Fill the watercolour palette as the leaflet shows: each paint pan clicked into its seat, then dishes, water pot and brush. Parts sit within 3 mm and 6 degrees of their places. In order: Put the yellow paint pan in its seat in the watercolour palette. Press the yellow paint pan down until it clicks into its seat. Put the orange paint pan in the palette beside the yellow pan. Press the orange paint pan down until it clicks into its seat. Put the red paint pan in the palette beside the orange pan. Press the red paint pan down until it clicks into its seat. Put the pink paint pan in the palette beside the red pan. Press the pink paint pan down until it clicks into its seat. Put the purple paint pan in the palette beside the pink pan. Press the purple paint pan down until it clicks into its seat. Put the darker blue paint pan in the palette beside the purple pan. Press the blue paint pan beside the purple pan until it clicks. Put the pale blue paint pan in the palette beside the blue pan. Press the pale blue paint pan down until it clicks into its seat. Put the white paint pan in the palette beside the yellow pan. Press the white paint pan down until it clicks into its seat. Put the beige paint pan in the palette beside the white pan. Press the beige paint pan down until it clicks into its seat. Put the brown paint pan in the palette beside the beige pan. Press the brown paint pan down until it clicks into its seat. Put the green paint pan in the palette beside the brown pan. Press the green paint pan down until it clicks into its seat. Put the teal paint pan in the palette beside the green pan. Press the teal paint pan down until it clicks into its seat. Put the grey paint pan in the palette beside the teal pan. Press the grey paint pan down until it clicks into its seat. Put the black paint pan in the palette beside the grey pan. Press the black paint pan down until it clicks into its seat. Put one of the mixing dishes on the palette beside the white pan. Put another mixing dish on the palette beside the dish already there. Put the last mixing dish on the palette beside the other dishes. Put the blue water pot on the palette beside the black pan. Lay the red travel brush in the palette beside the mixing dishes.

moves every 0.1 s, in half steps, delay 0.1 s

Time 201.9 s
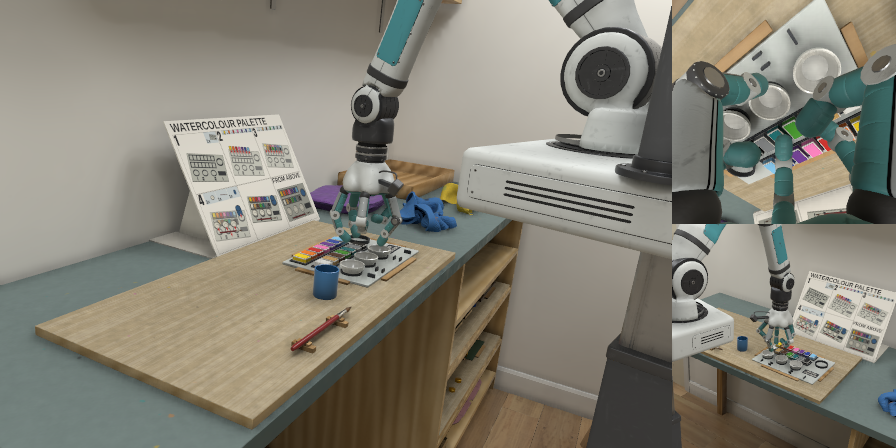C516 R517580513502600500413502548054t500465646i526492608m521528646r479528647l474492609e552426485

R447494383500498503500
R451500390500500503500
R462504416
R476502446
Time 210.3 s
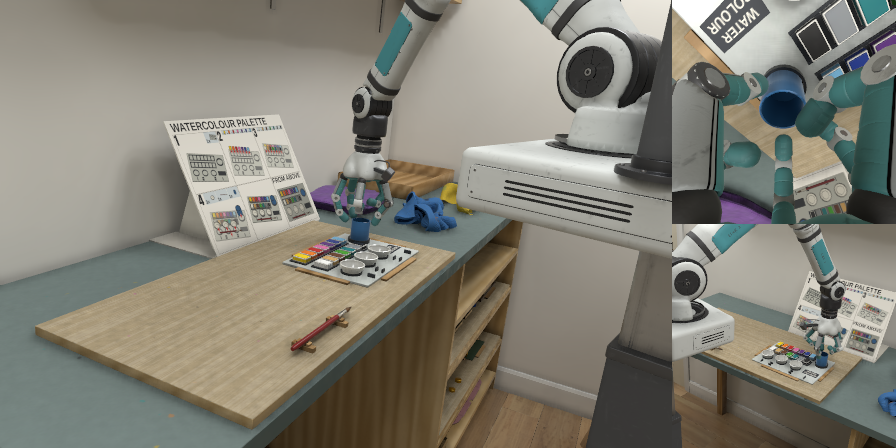C516 R520580564500600500412500548053t500465647i526492608m520528647r479528646l474492609e558438510

R502468499
hold
hold
hold
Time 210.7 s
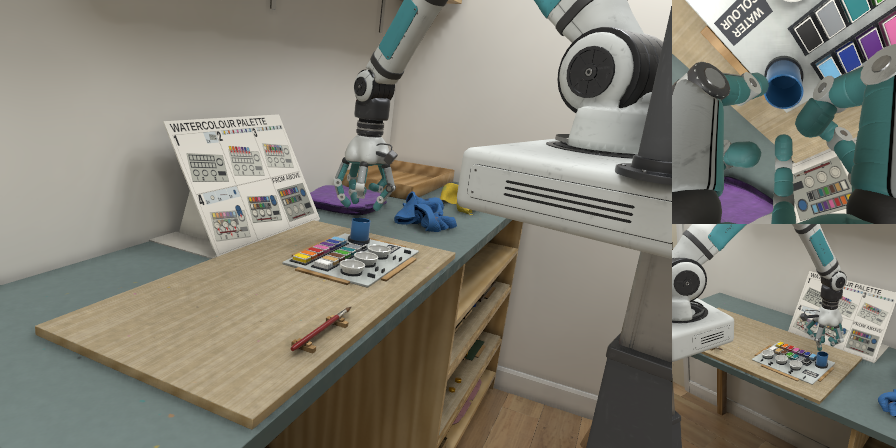C516 R521574564500600500412500548053t500465647i526492608m520528647r479528646l474492609e559435508

hold
B498504500
B495511500
B492519500
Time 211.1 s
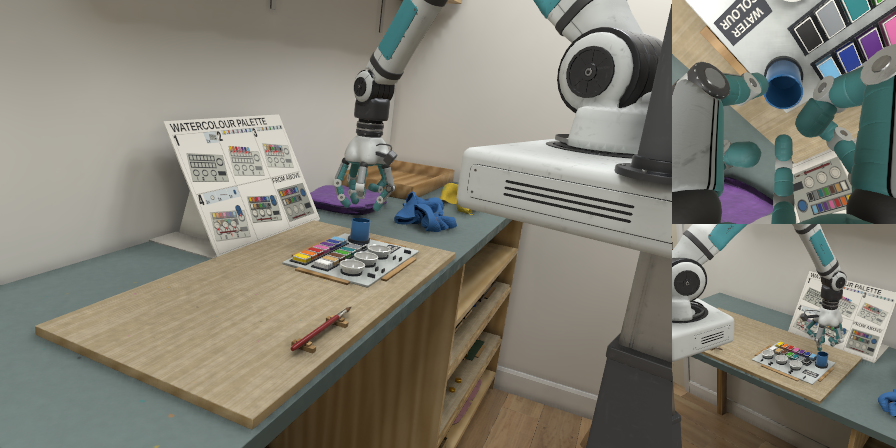C516 R520575563500600499412500548053t500465647i526492608m520528647r479528646l474492609e559435506

B489527501
B485533501
B482539501
B481544501
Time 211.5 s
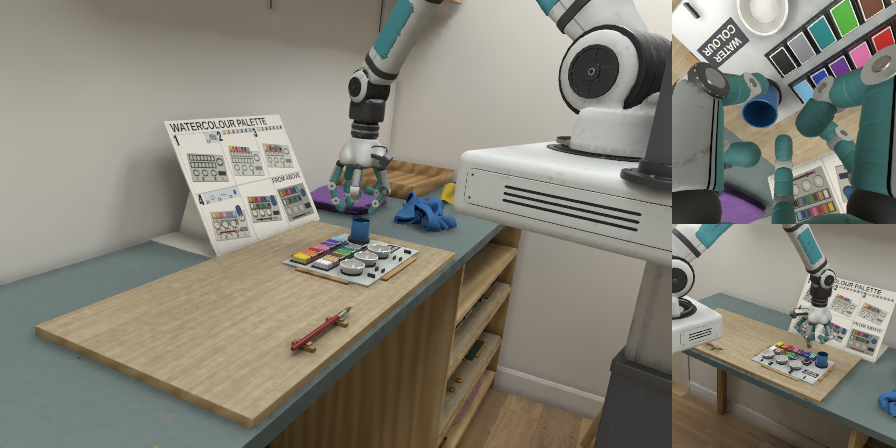C516 R516574550500600500412500548053t500465647i526492608m520528647r479528646l474492609e554435491

B479548501
B478551501
B477553501
B477554501
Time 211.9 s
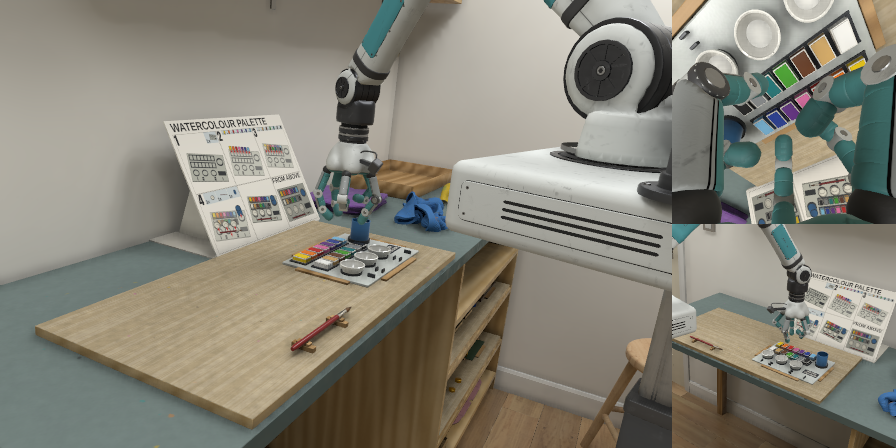C516 R509574527500600500412500547053t500465647i526492608m520528647r479528646l474492609e547435468

B477553501
B478550501
B479547501
B481543501
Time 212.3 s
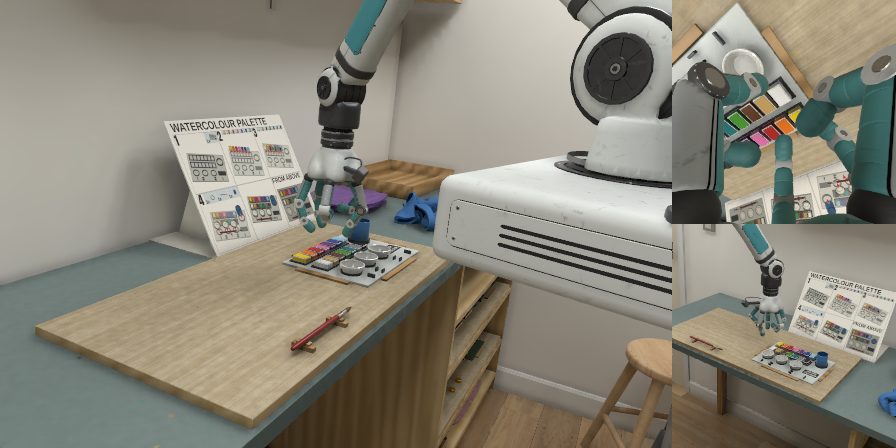C516 R501574503500600500412500547053t500465647i526492608m520528647r479528646l474492609e539436445

B484538501
B486532501
B489525501
B492518500
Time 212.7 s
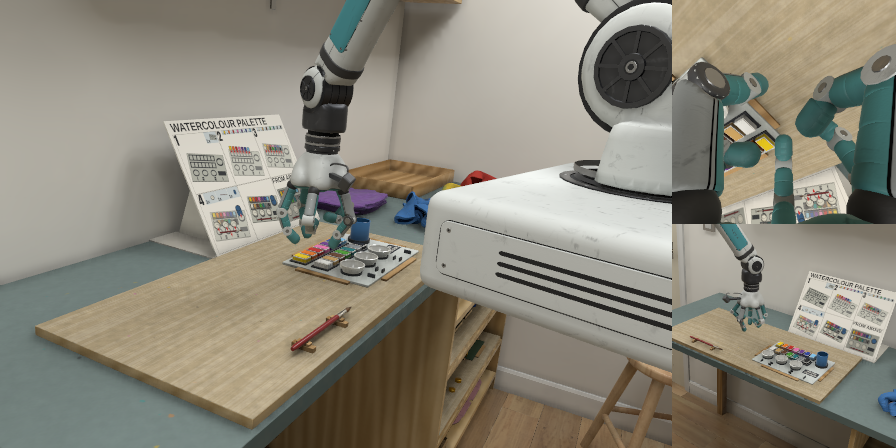C516 R496574488500600500412500547053t500465647i526492608m520528647r479528646l474492609e535436433

B496510500
hold
hold
hold
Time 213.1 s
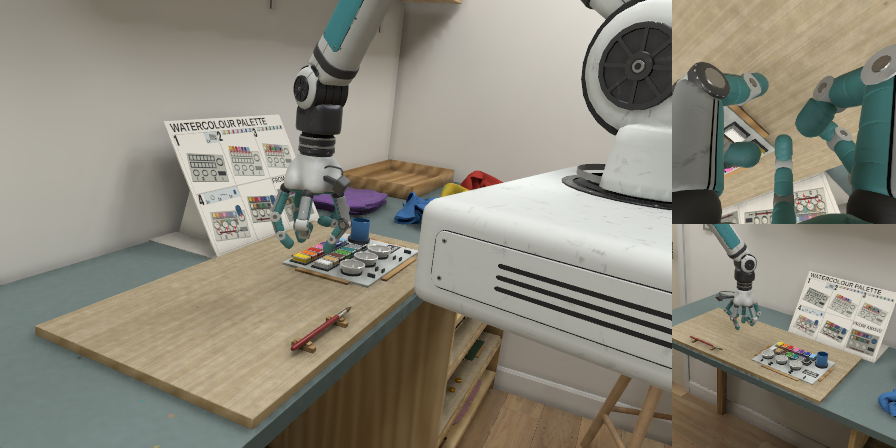C516 R494574483500600500412500547053t500465647i526492608m520528647r479528646l474492609e534436428

hold
hold
hold
hold
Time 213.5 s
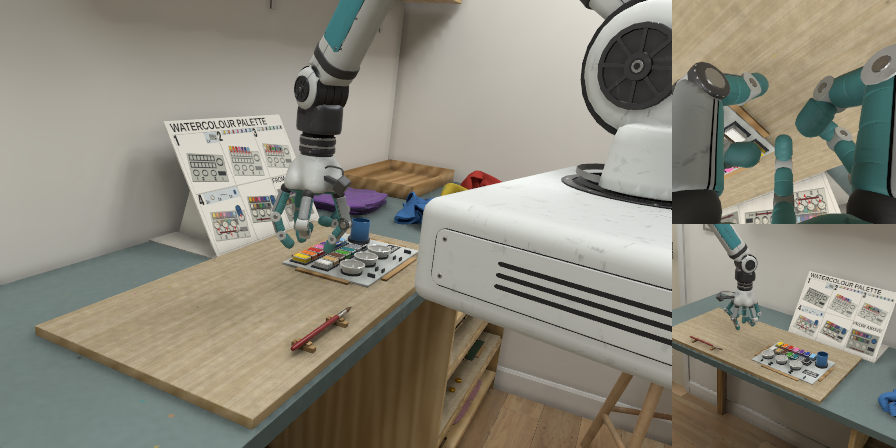C516 R494574483500600500412500547053t500465647i526492608m520528647r479528646l474492609e534435428

R503482498500506500500
R504466492500516500500
R506468484500536500500
R508482477500554500500
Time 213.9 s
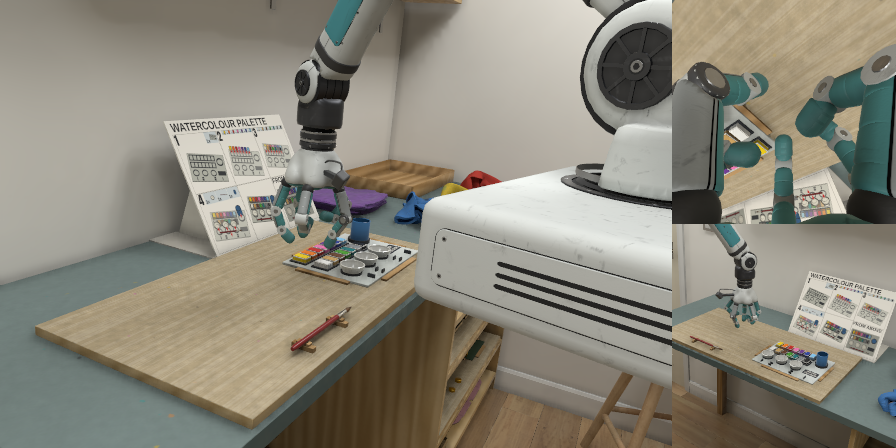C516 R494570482500600500416500555053t500465647i526492608m520528647r479528646l474492609e535432425

R507490475500562500500
R508494474500566500500
R508496474500566500500
R509498471500566500500
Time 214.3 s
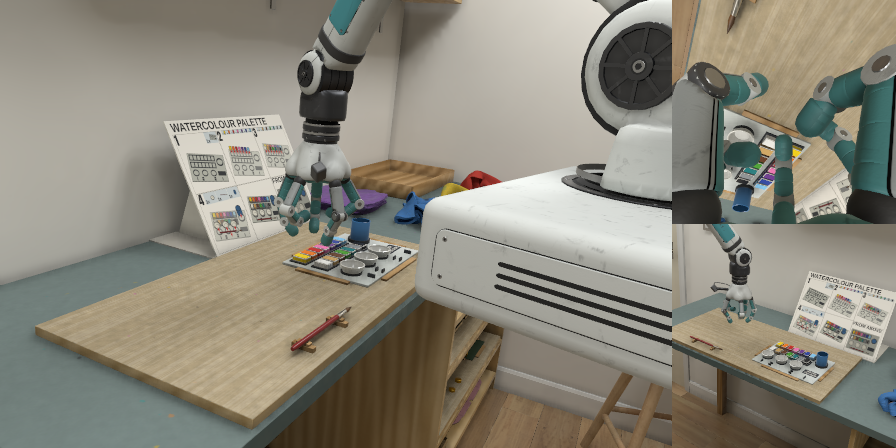C516 R496568477500600500451500587053t500465647i526492608m520528647r479528646l474492609e536429422

R507498473500568500500
R507500473500568500500
R510502473500566500500
R510502473500566500500
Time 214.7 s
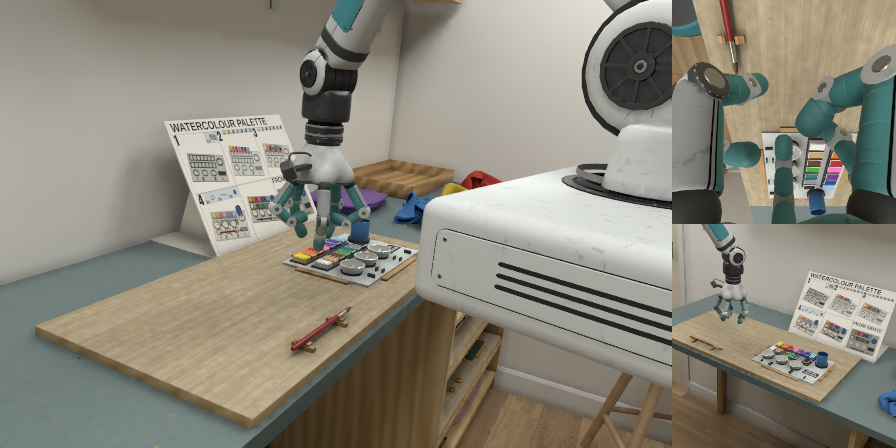C516 R497569471500600500499500600053t500465647i526492608m520528647r479528646l474492609e537427419

R510502473498566501500
R508502474498566501500
R507502473500568500500
R507502473500568500500
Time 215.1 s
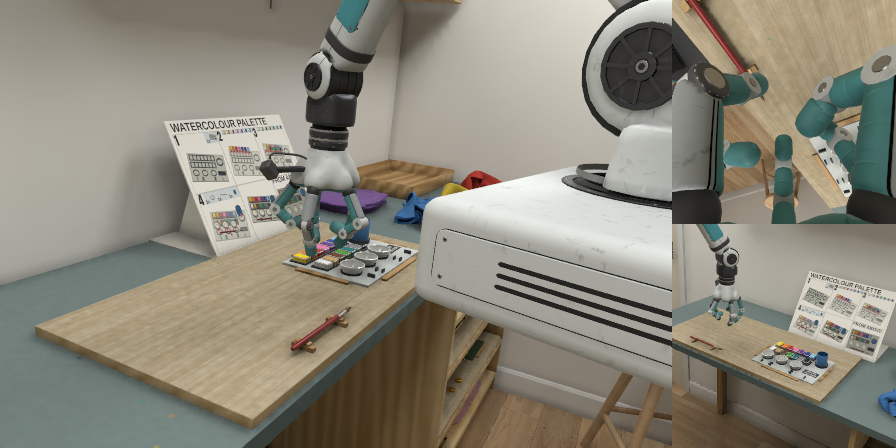C516 R499569465500600500547500588053t500465647i526492608m520528647r479528646l474492609e537425417

R508504474500566500500
R508504474500566500500
R510506473500566500500
R510508473500568500500
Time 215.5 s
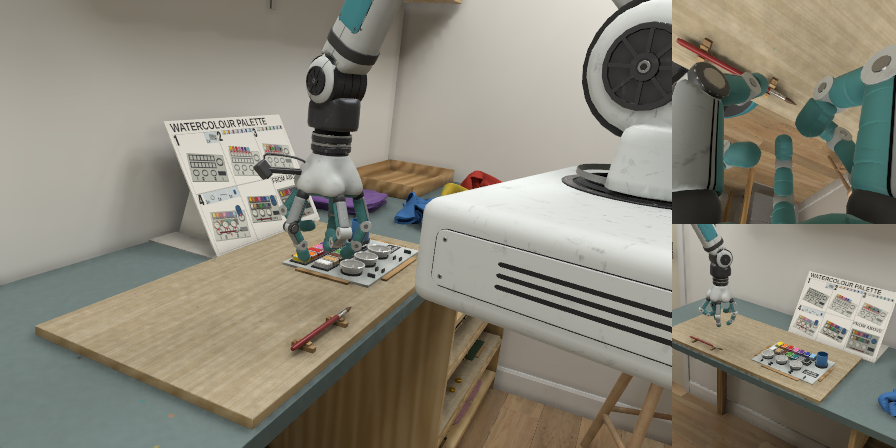C516 R500570459500600500584500554053t500465647i526492608m520528647r479528646l474492609e538424414

R508508474500568500500
R507508473500566500500
R507508473500566500500
R510510473500566500500
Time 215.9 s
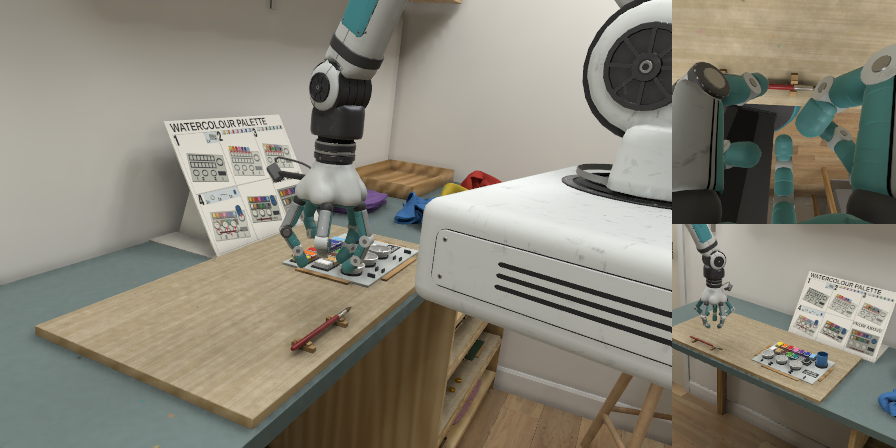C516 R501572454500600500599500513053t500465647i526492608m520528647r479528646l474492609e537424413

R508510474500564500500
R508510477500560500500
R507508483500546500500
R506506488500530500500
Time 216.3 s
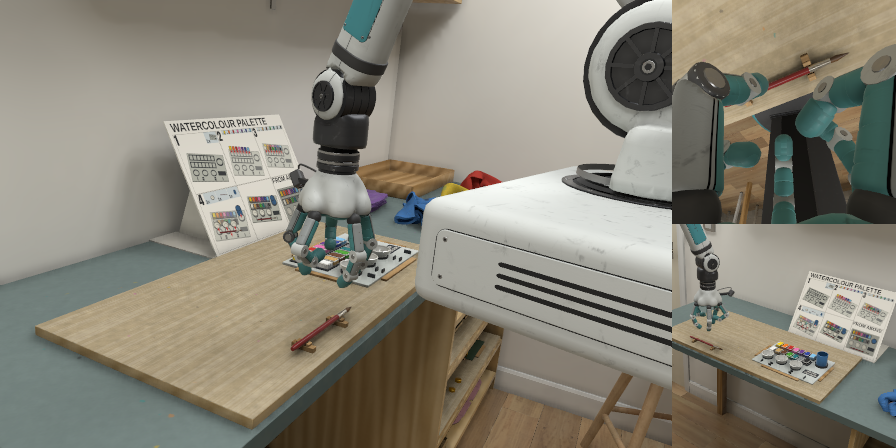C516 R503575448500600500592500461053t500465647i526492608m520528647r479528646l474492609e537423412

R504502492500516500500
hold
hold
hold
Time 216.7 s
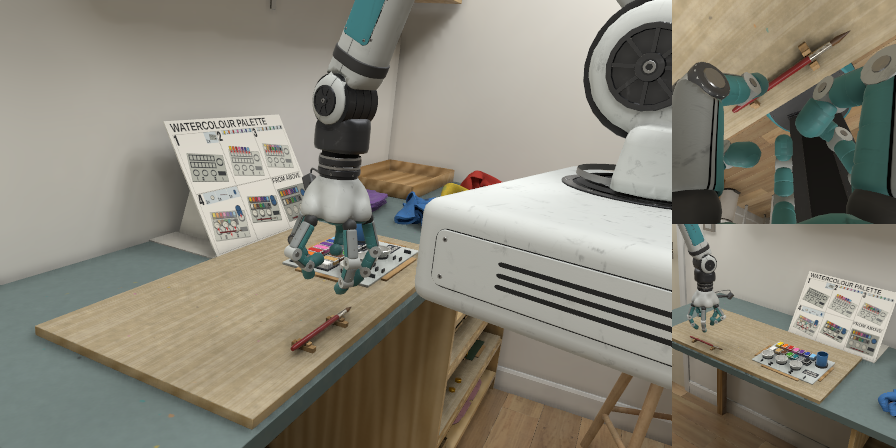C516 R503576447500600500588500452053t500465647i526492608m520528647r479528646l474492609e536423412

hold
hold
R504498502
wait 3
Rt500507502m497495501r504496501
hold
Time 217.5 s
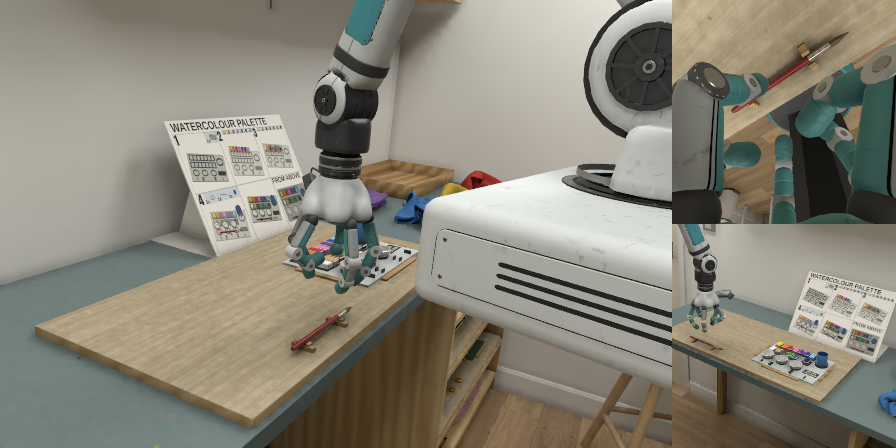C516 R503576447500600500588500452053t500465647i526492608m520528647r479528646l474492609e536423412

Rt500508502m497495501r503496501
Rt500512499m497496501r503495501
Rt500512498m496496501r503495501
Rm496495500r503495501
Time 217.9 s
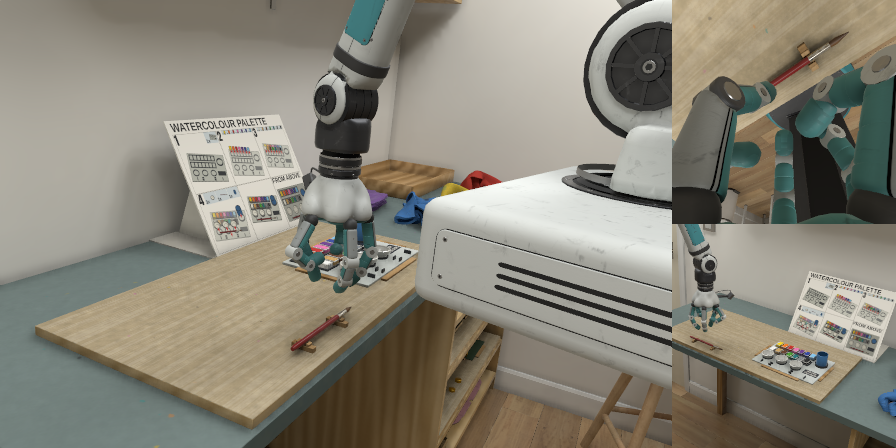C516 R503576447500600500588500452036t500478648i526492608m517522648r483523648l474492609e536423412

Rm495494499r504495500
Rm495493498r505494499
Rr505494498
hold
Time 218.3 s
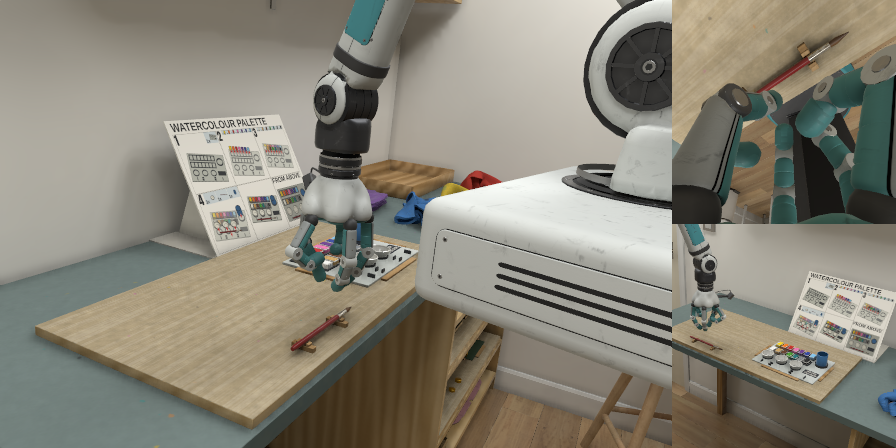C516 R503576447500600500588500452021t500484647i526492608m511515647r488517648l474492609e536423412

hold
R502518499
R500538497
R499554498501498502500
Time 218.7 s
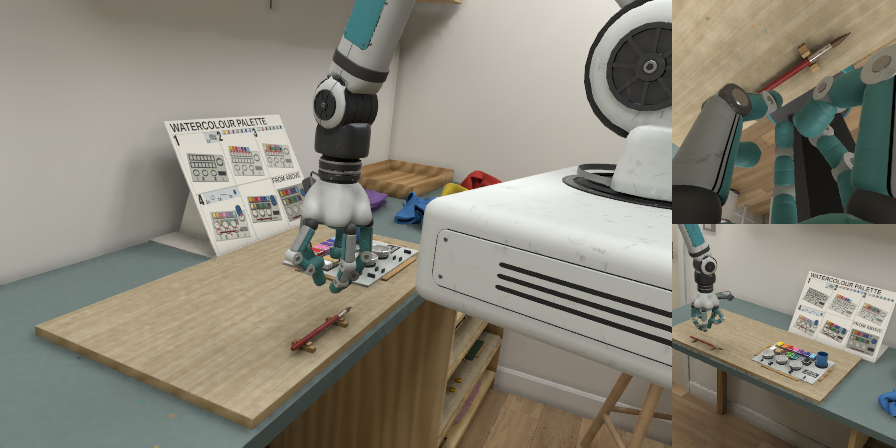C516 R503580447500600500588500452017t500484647i526492608m510513647r490514647l474492609e534426414

R499558498
R502552499
R502542499
R502530499
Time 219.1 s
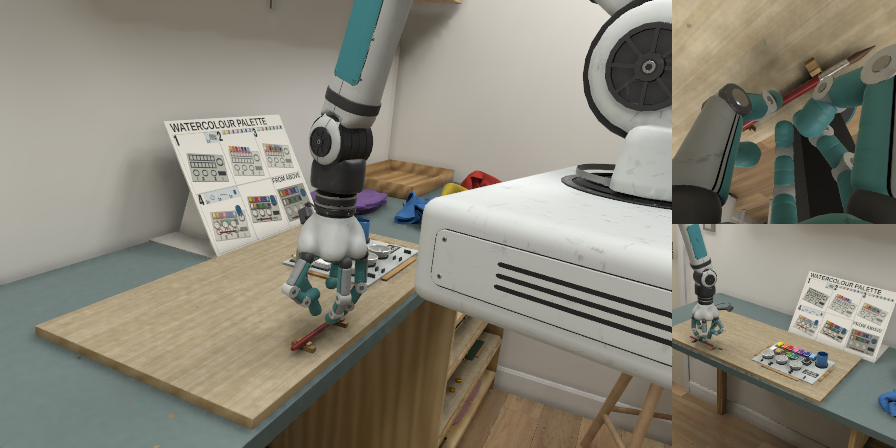C516 R503591447500600500588500453017t500484647i526492608m510513647r490514647l474492609e528433421

R502520499
R503510500
hold
hold
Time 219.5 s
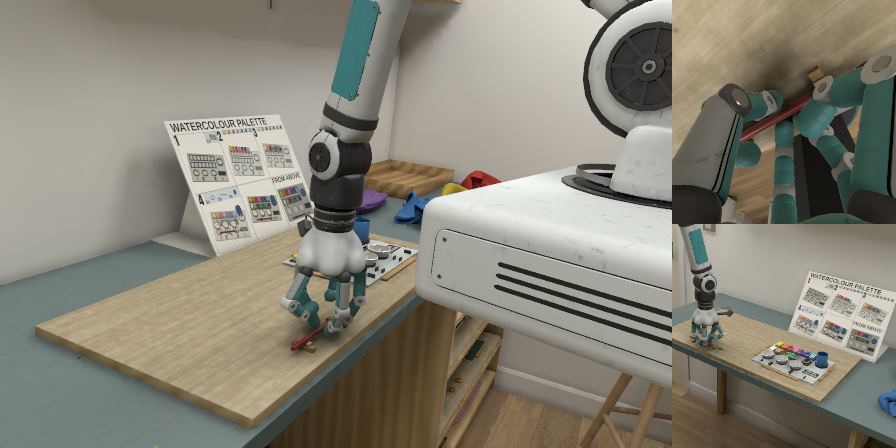C516 R503594447500600500588500453017t500484647i526492608m510513647r490514647l474492609e526436422

hold
Rt500506500m497495500r503495500
hold
Rm497495500r503495500
Rm497497499
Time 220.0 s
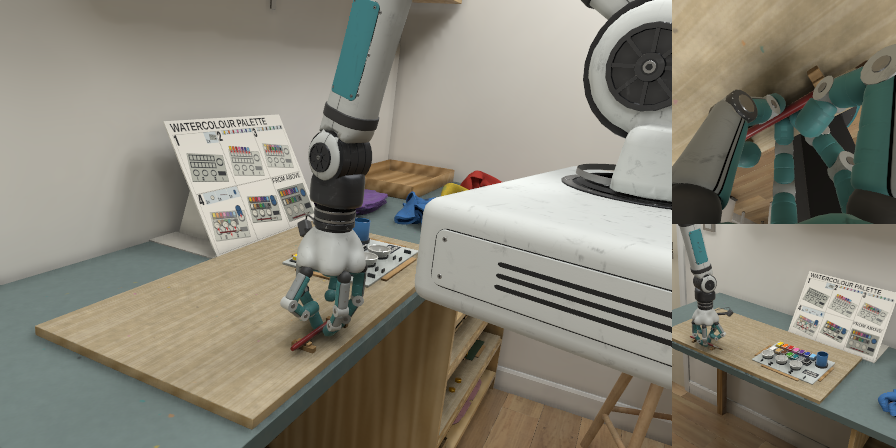C516 R503594447500600500588500453009t500488648i526492608m508510648r492510648l474492609e526436422

Rt500504498m496495498r503495498
Rt500505497m495494497r505494497
Rt500506496m494492496r506493495
Rt500508495m494492495r506492494
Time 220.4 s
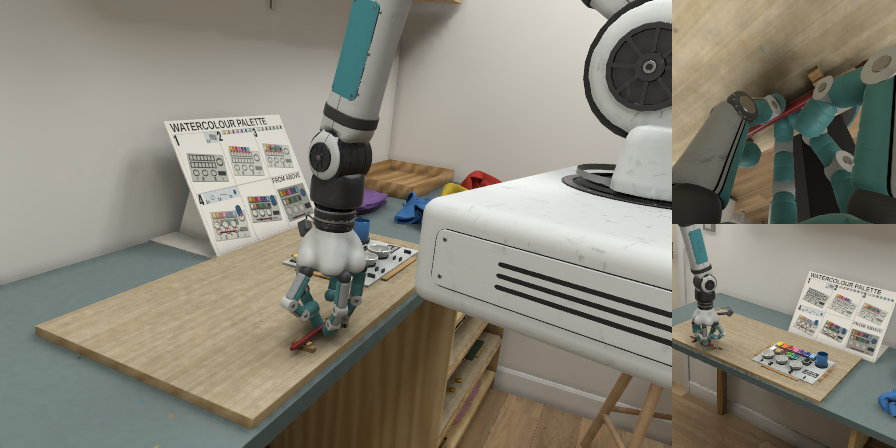C516 R503594447500600500588500453006t500488647i526492608m507509648r493509648l474492609e526436422

Rt500509495r506493495
Rt500510495m495494495r506494495
hold
hold
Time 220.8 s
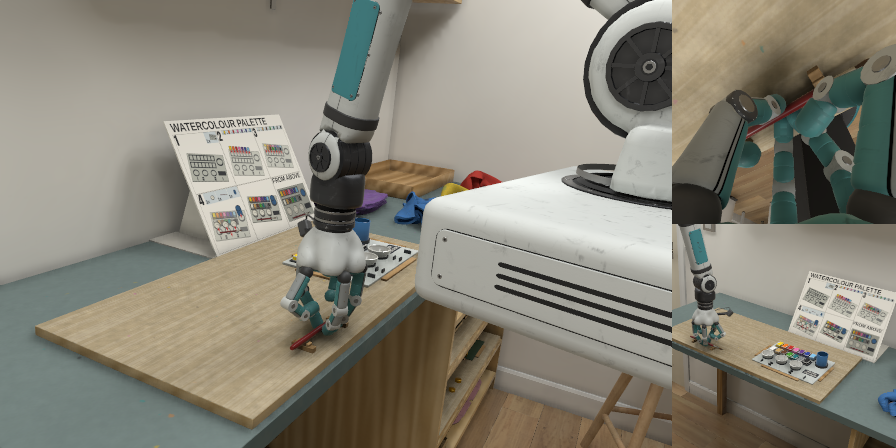C516 R503594447500600500588500453006t500489647i526492608m507509647r494509647l474492609e526436422

R504476502
R508454511
R522450548
R537460589
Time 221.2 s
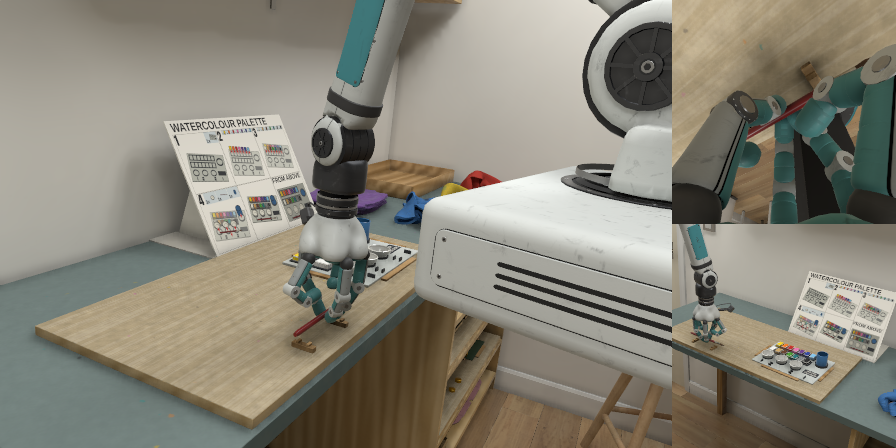C516 R505587451500600501588501453006t500489647i526492608m507509647r494509647l474492609e532431421

R546476612
R549488620
R551492619
R551494619
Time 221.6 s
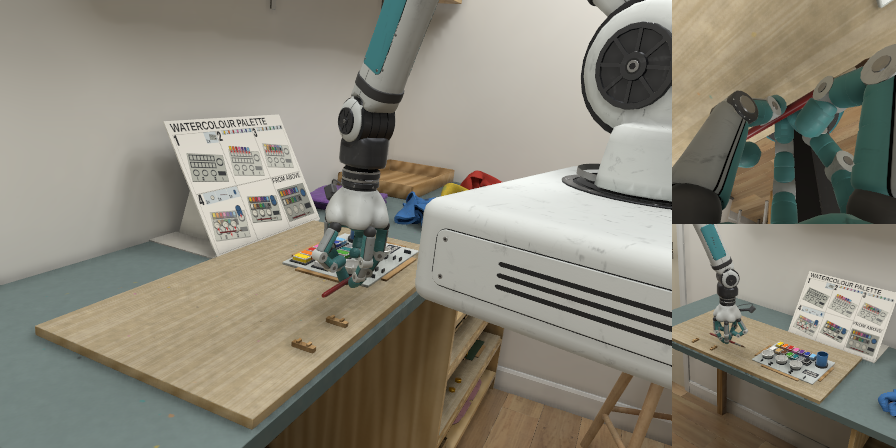C516 R515584477499600500588500453006t500489647i526492608m507509647r494509647l474492609e541434430

R551496619
R551500619
R549504620
R548508618
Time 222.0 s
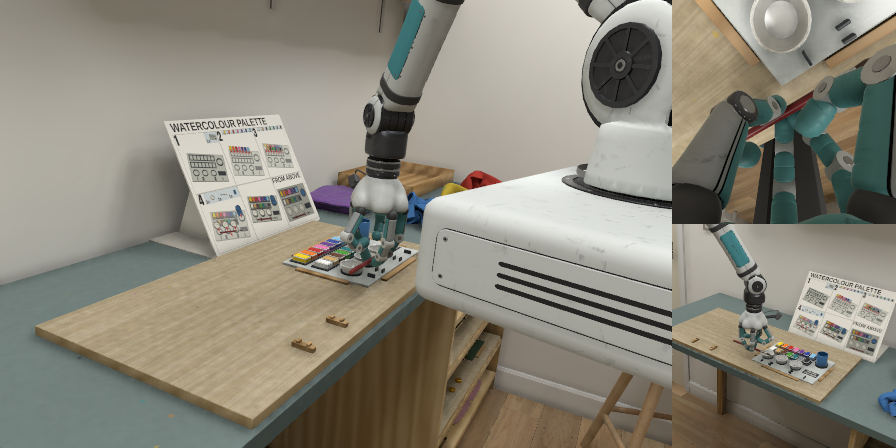C516 R525584503499600500588500453006t500489647i526492608m507509647r494509647l474492609e547443442

R546512612
R544516602
R533518577
R519520548
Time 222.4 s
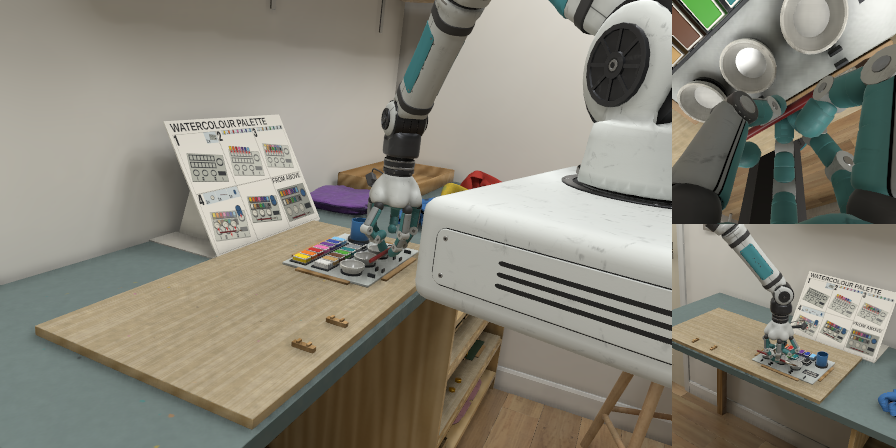C516 R535588525500600499588500453006t500489647i526492608m507509647r494509647l474492609e552456452

R510512520
R502502503
hold
hold
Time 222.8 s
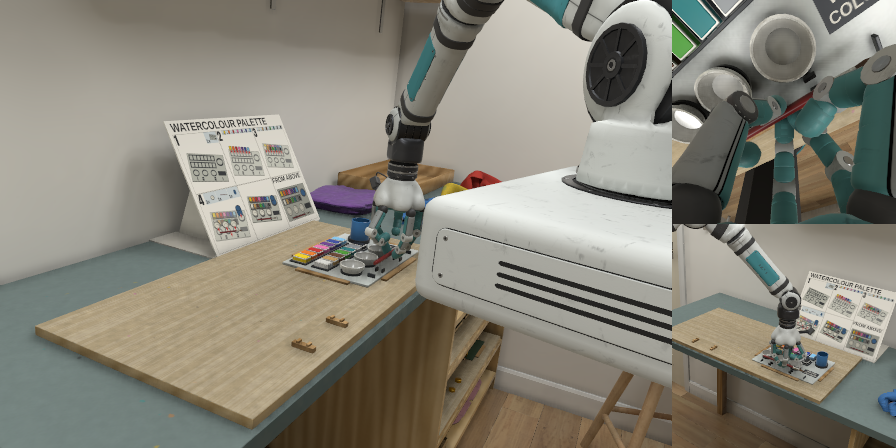C516 R536590528500600500588500453006t500489647i526492608m507509647r494509647l474492609e553459453

hold
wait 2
R498496497
hold
R499498496
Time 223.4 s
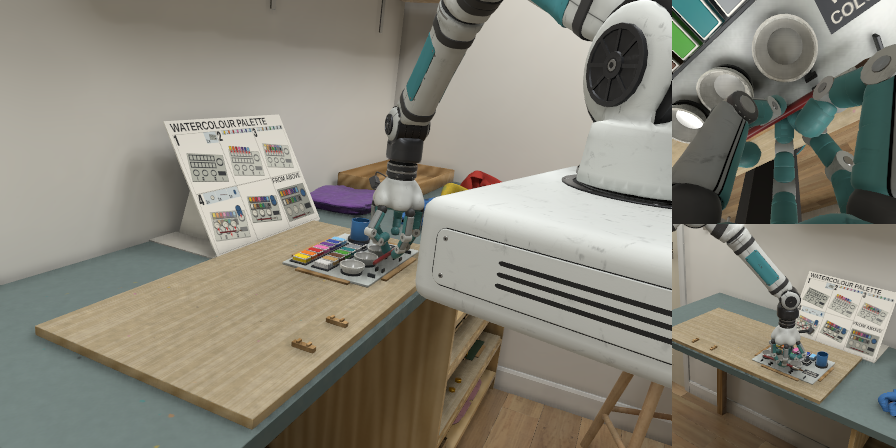C516 R535589528500600500588500453006t500489647i526492608m507509647r494509647l474492609e553459453

hold
hold
R502506499500502500500
R503514498
